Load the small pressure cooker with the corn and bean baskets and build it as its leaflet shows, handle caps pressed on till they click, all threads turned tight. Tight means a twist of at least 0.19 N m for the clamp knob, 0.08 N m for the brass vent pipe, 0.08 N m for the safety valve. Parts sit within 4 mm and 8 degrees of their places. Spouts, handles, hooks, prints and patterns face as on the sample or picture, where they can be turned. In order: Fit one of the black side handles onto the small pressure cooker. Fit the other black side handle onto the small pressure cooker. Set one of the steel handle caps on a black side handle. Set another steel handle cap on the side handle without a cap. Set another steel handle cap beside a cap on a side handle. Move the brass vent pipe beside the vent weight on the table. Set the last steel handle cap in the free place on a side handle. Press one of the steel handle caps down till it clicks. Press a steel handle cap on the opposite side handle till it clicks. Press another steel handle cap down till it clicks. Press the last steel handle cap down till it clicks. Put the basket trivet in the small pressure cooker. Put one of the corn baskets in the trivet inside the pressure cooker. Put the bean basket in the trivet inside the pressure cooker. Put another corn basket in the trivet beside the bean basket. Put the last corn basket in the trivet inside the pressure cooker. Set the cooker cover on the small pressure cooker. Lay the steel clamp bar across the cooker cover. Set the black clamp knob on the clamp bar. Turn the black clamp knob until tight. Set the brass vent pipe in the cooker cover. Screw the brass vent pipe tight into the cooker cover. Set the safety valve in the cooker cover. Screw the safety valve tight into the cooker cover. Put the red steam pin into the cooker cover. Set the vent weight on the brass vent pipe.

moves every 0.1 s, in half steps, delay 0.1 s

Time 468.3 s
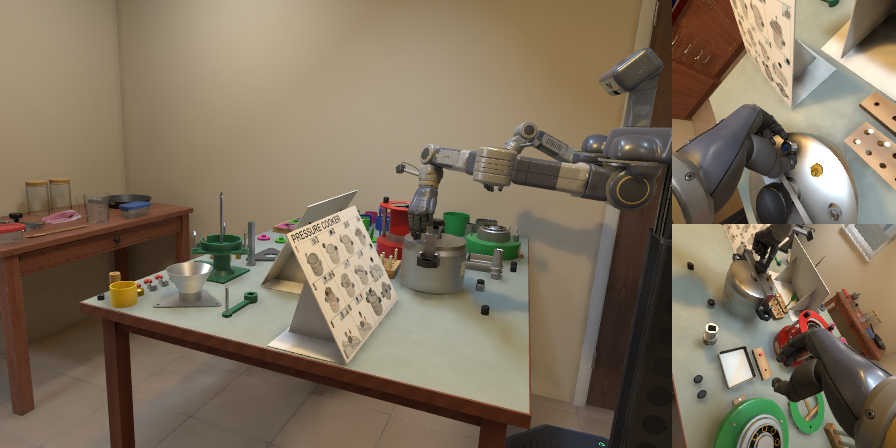C512 R651550673500600500405500469025t515527624i523567626m506567625r490540566l479539559e745530683 L566577595510597524538474589017t515475625i515431626m506457574r490460566l478460559e599520534

L506500497500436500500
L503500497500466500500
hold
L502498496
hold
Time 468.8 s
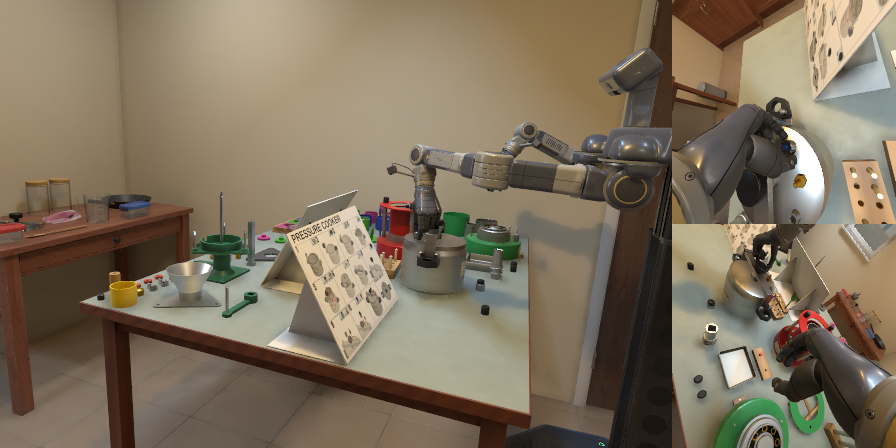C512 R651550673500600500405500469025t515527624i523567626m506567625r490540566l479539559e745530683 L567578595498597526491474596017t515475625i515431626m506457574r490460566l479461560e600523540

Lt500495500i500505500
Li500506500
Lt500495500i500506500
L500500497500502500500t500500499i500507500
Lt500497499i500504499
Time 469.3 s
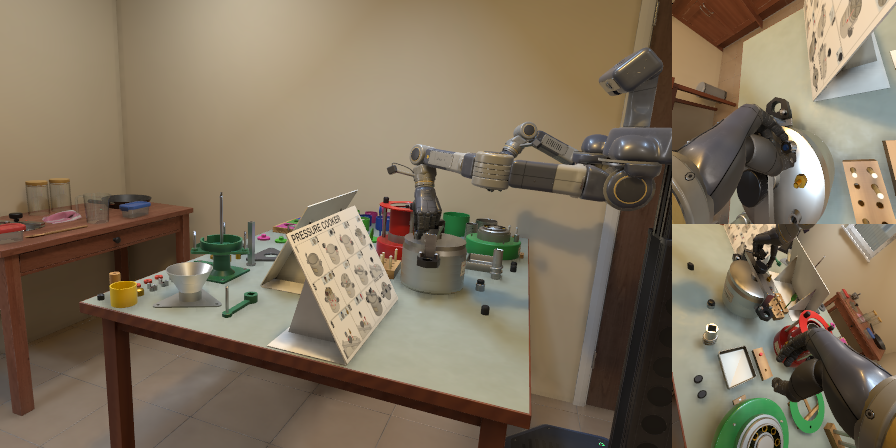C512 R651550673500600500405500469025t515527624i523567626m506567625r490540566l479539559e745530683 L567577595498597526492474596011t515472625i515436626m506457574r490460566l479461560e600523540

L503500497500502500500t501491498i502510497m500500499r500499498l500500498
L501500499501506501500t501484496i502514495m500500497r500500497l500500497
L500498497501524501500t501483495i502515494l501500497
L499498499500546500500t501483495i502516494m500500497r500500497l501499497
L497498500500574500500m500500497r500500497e495488474
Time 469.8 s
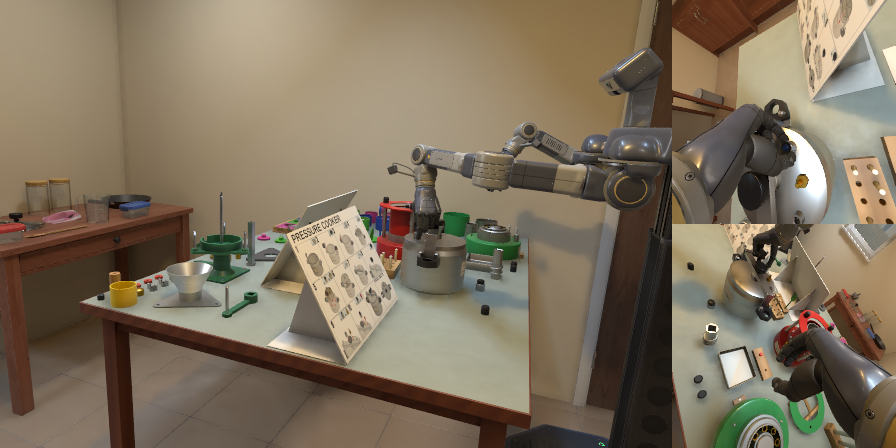C512 R651550673500600500405500469025t515527624i523567626m506567625r490540566l479539559e745530683 L567578595500597526501474597009t515471624i515438625m506456572r490460564l479461557e600523539

L496498498500596500500t500486496i502514496m500500497r500500497l500500498
L497498500500604500500t500491498i501509498m500500497r500500497l500500498e494480450
L497498500500604500500t500492498i501507498m500500497l500500498
L499498501500606500500i501508498m500500497r500499497l500499498
L499498501501606499500t500489497i502510497m500500497l500499498e496500446
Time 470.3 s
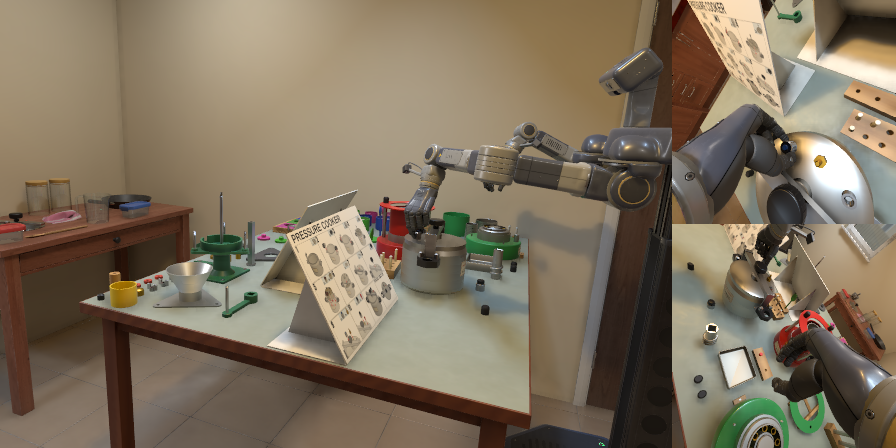C512 R651550673500600500405500469025t515527624i523567626m506567625r490540566l479539559e745530683 L566578595520597516574474562010t516471624i515438626m506456567r490460560l479460554e598519528

L499498501501606499500t500488497i502512497m500500497
L501498501501606501500t500486496i502513496m500499498r499499498l500499499e498512452
L503498503501606501500t500485496i502515495m500499498l500499499
L504500502501604499500t500483495i503516494e499522470
L503500500501604499500r500498499
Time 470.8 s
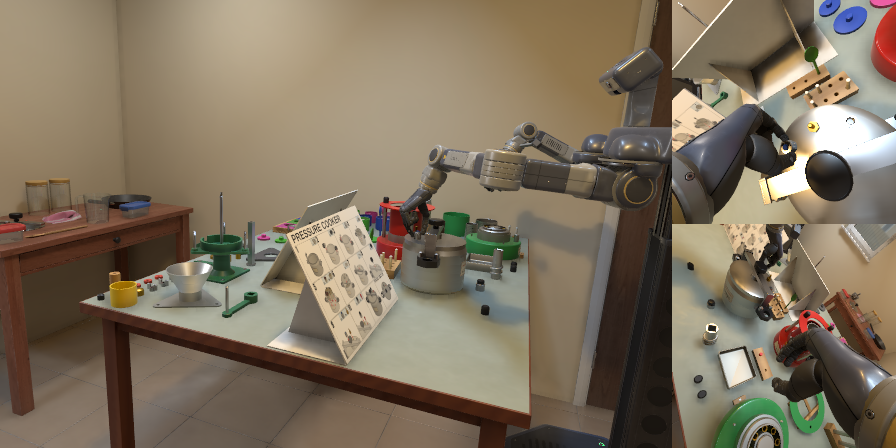C512 R651550673500600500405500469025t515527624i523567626m506567625r490540566l479539559e745530683 L566578596523597489588474459009t516471624i515438626m506455563r490459557l478459551e597522513

L504498502501606499500t499484495
L506498500500606500500e498530504
L506498497500606500500
L506498497501606499500e498522530
L506500497500602497500
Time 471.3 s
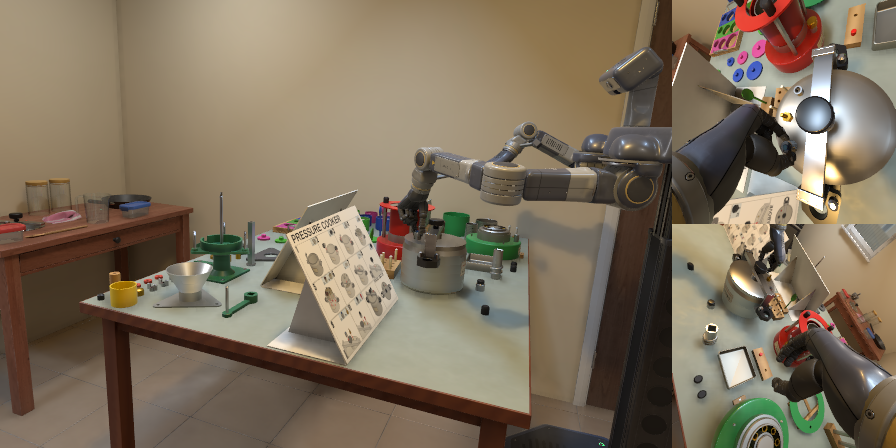C512 R651550673500600500405500469025t515527624i523567626m506567625r490540566l479539559e745530683 L567578596505597474522474406009t516470624i517438625m506455563r490457556l478458551e597529513

L504498496500586500500
L504498496500564500500e499500537
L503498497499536499500
hold
L500498497
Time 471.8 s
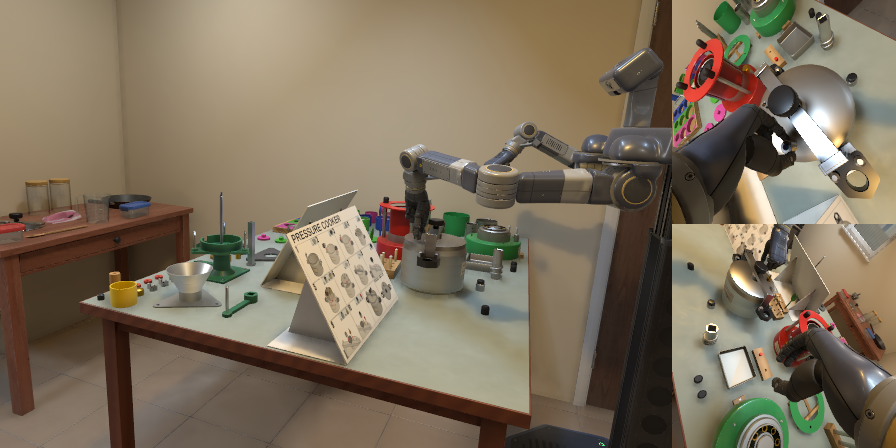C512 R651550673500600500405500469025t515527624i523567626m506567625r490540566l479539559e745530683 L567578596487597477455474414009t516470624i517438625m506455563r490457556l478458551e597531522

hold
Lt500488497i501512496
Lt500496499i500504499
L500498497500494500500t500501500i500499500
L499498499500472500500t500502500i500498500
L499500499500448500500t500503500i501497500
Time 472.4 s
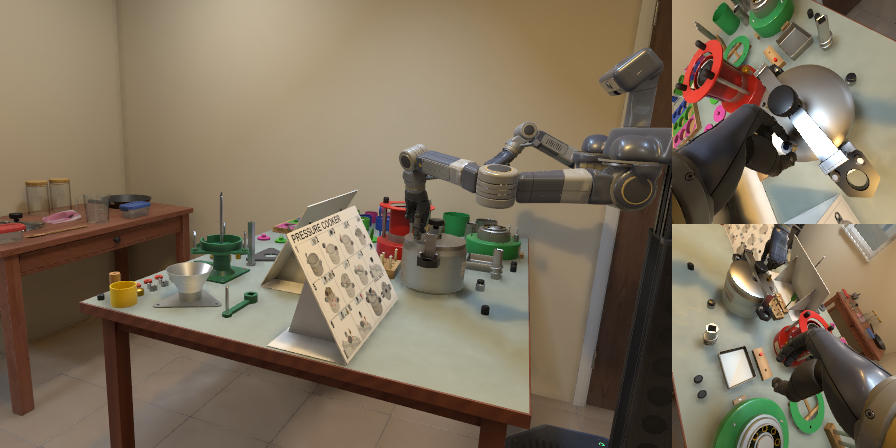C512 R651550673500600500405500469025t515527624i523567626m506567625r490540566l479539559e745530683 L567578596488597477459474412011t516472624i516436626m506455563r490457556l478458551e597531521

L497500497499424499500t500504500i500497500e502494465
L497498497501404499500
L497498497501394499500t499501500i499498500m500501504r500502503l500501501e501480469
L497500494500392500500t499500500m500501506r500503504l501502505
L497498494500394500500i499499500m500500507r500502506l500501504e502464493
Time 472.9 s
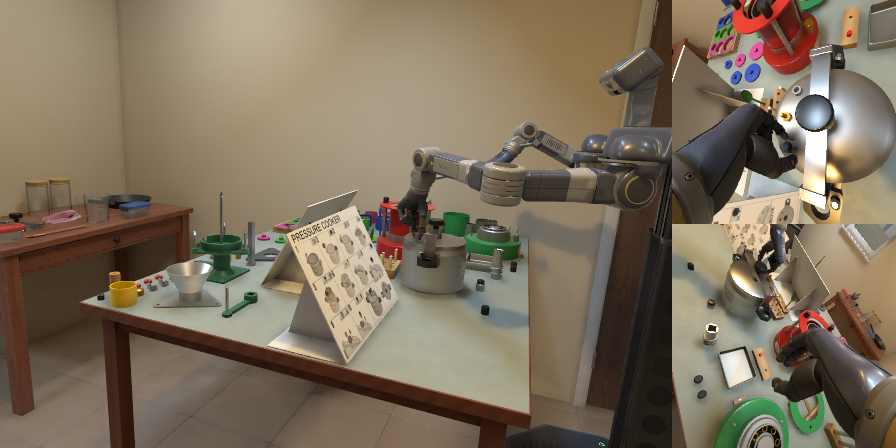C512 R651550673500600500405500469025t515527624i523567626m506567625r490540566l479539559e745530683 L566578596510596476537474411017t516475624i516432626m506456565r490458557l478459552e597528513

L499498496500394500500m500500506l500501503
L499498496500392500500m500500502l500500502
L499498493503392500500m500500502r500500502e499476531
L499498493501392501500m500500502r500500502l501500502
L502500493500392500500r500500502e500488552
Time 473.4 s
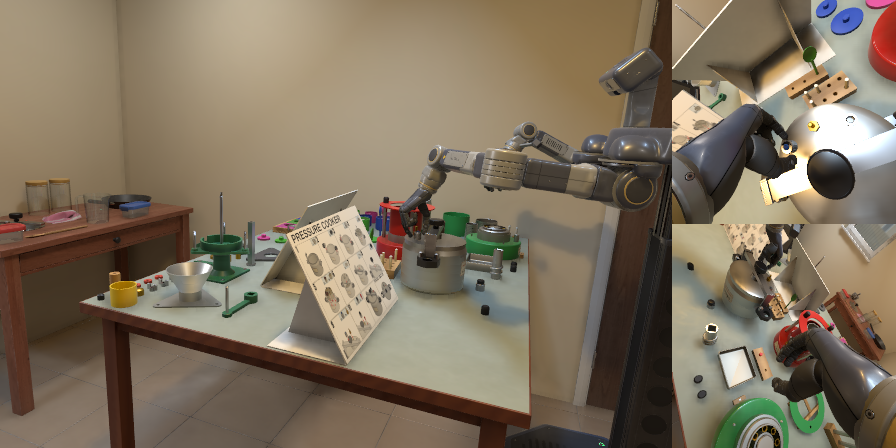C512 R650550673500600500405500469025t515527624i523567626m506567625r490540566l479539559e745530683 L566578595526597496596474485017t515475624i516432626m507456571r490460563l478460557e598520515

L502500493501392499500m500500502r500500502l500500502
L502498493500394500500m500500502r500500502e504498557
L504498493500394500500
L506498494500394500500l501500501e507508557
L509500495500394500500e509510553
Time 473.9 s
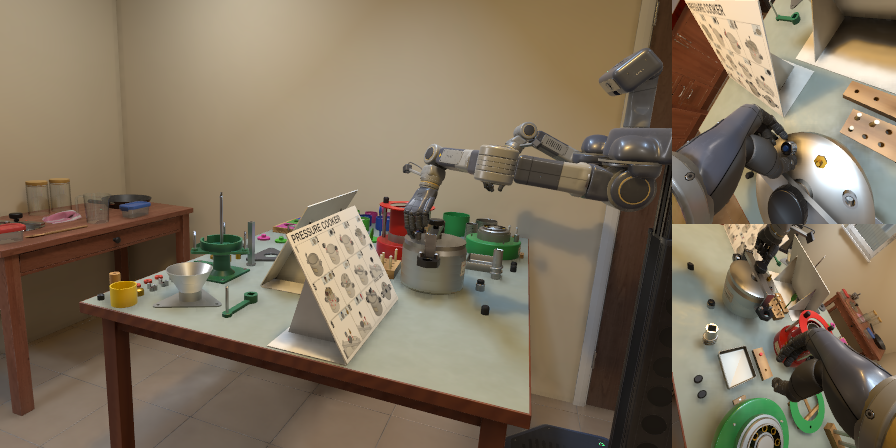C512 R651550673500600500405500469025t515527624i523567626m506567625r490540566l479539559e745530683 L566578595516597520562474574017t515475624i516432626m507456574r490460566l478460559e598519529

L509500495500396500500e509516550
L507500496500414500500e508516543
L504500496500436500500l500501500
L502498496500466500500
L501498499500490500500
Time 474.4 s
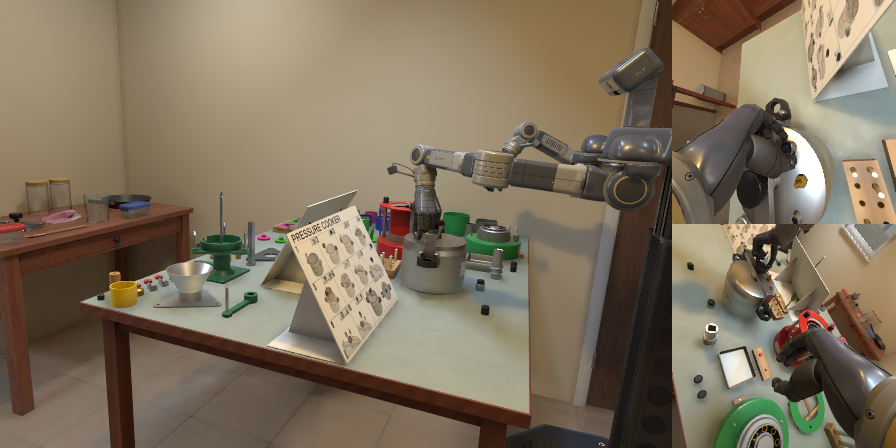C512 R651550673500600500405500469025t515527624i523567626m506567625r490540566l479539559e745530683 L567578595497597525491474596017t515475624i516432626m507456574r490460566l479461559e600522540

hold
L502500496
L502500496
Lt500496500i500505500
Lt500495500i500506500
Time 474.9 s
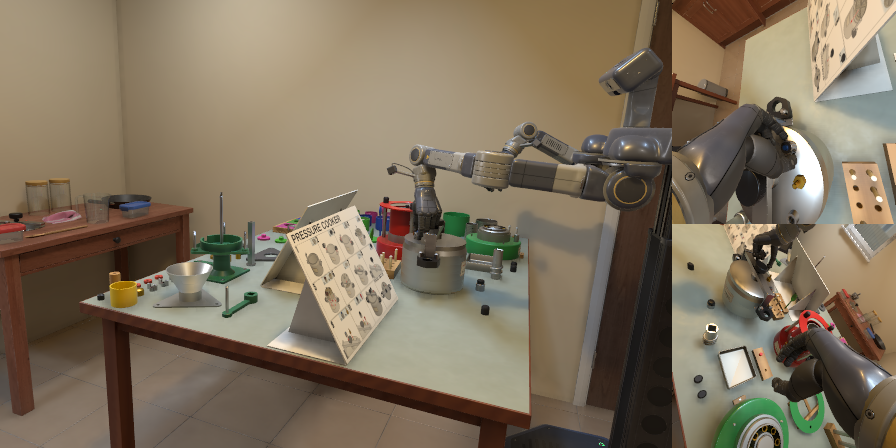C512 R651550673500600500405500469025t515527624i523567626m506567625r490540566l479539559e745530683 L567578595497597525489475596017t515475624i516432626m507456574r490460566l479461559e600523540

Lt500495500i500506500
L500498497501502499500t500498500i500506500
Lt500497499i500505499
L503498497501502501500t500491498i501510497m500500498r500500498l500499499
L501500499501506501500t501485495i502515494m500500497r500500497l501500497
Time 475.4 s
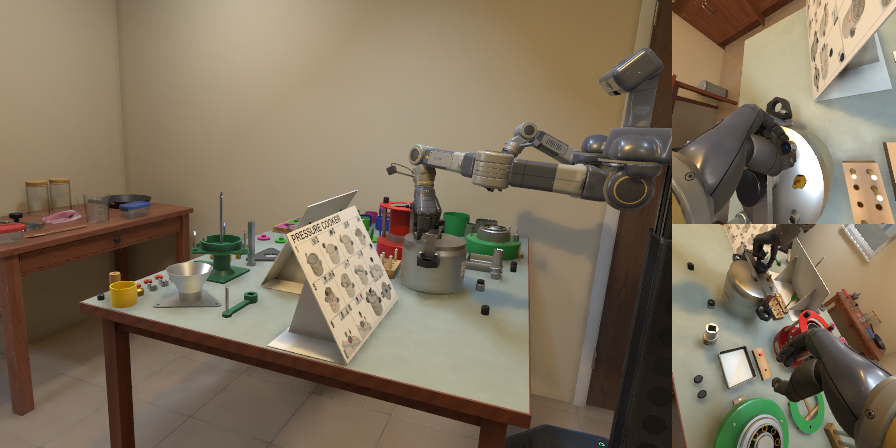C512 R651550673500600500405500469025t515527624i523567626m506567625r490540566l479539559e745530683 L567578595498597526490474596011t515472625i515437626m507456574r490460566l479461559e600523540

L500498497500524500500t501484495i503516494
L499498499500548500500t501483495i503517494m500500497r500500497l501500497
L496498498501574501500i503516495m500500497r500500497e494484473
L496498498501596501500m500500497l500500498
L497498500500604500500m500500497r500500497l500500498
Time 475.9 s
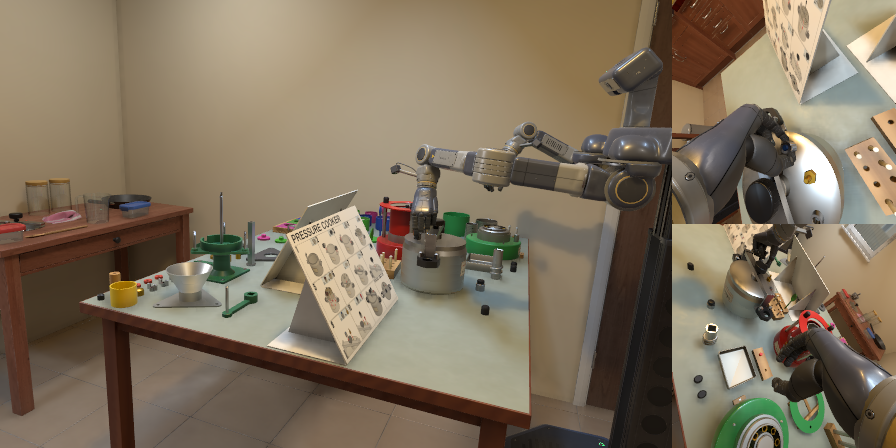C512 R651550673500600500405500469025t515527624i523567626m506567625r490540566l479539559e745530683 L566578595509597525533474591009t515471624i516438625m507456570r490460561l479461555e599521536

L497498500500606500500e494488450
L499498501500606500500m500500497r500499497l500499498
L499498501500606500500e497496445
L500498503500606500500m500500497r500499498l500499498
L501498501500606500500e498512452
